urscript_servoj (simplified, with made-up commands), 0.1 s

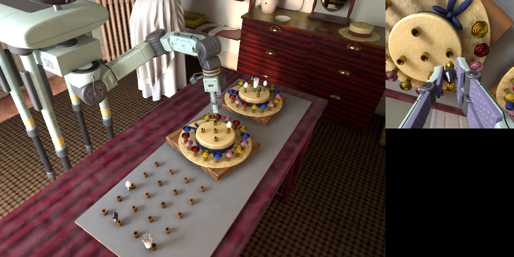R joints -78 106 73 98 -102 -98 -47, 698 227 988, 16 7 -99, -39 92 0, 16. Torso joints 601. Base. Camera 1152 -604 1639, -44 64 -63, 82 57 1
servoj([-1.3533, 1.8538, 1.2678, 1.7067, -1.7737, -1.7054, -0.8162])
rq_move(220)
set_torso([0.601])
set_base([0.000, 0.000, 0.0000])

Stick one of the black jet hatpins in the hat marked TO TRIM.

servoj([-1.3532, 1.8485, 1.2716, 1.7117, -1.7692, -1.7018, -0.8193])
rq_move(228)
